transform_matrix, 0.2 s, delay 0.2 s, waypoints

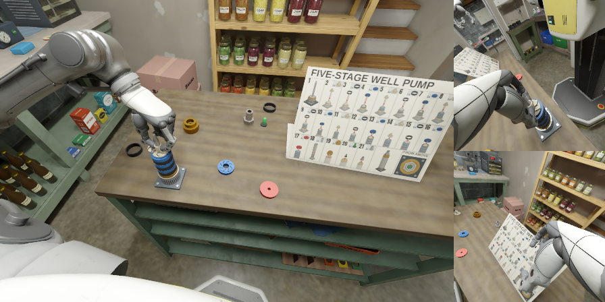R 564 -338 352, -15 25 -96, 86 50 0, 38, tips 13 14 127, 17 88 129, 7 47 80, -11 43 71. L 391 280 141, -18 1 -98, 1 100 0, 4, tips 17 -37 122, 19 -65 123, 7 -49 68, -11 -47 60. Base. Camera 128 22 511, 62 18 -76, 28 -96 0
right matrix: -0.483 0.863 -0.148 0.564 0.826 0.505 0.251 -0.338 0.292 -0.001 -0.957 0.352; gripper: 0.038; thumb: 0.013 0.014 0.127; index: 0.017 0.088 0.129; middle: 0.007 0.047 0.080; ring: -0.011 0.043 0.071
left matrix: -0.983 0.015 -0.181 0.391 0.013 1.000 0.007 0.280 0.182 0.005 -0.983 0.141; gripper: 0.004; thumb: 0.017 -0.037 0.122; index: 0.019 -0.065 0.123; middle: 0.007 -0.049 0.068; ring: -0.011 -0.047 0.060
base: 0.000 0.000 0.000

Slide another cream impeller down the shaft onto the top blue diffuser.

right matrix: -0.494 0.856 -0.152 0.563 0.819 0.516 0.250 -0.338 0.293 -0.001 -0.956 0.353; middle: 0.007 0.047 0.079; ring: -0.011 0.043 0.069
left matrix: -0.983 0.015 -0.181 0.391 0.014 1.000 0.008 0.280 0.181 0.005 -0.983 0.141; gripper: 0.007; thumb: 0.017 -0.035 0.122; index: 0.018 -0.067 0.123; middle: 0.007 -0.048 0.068
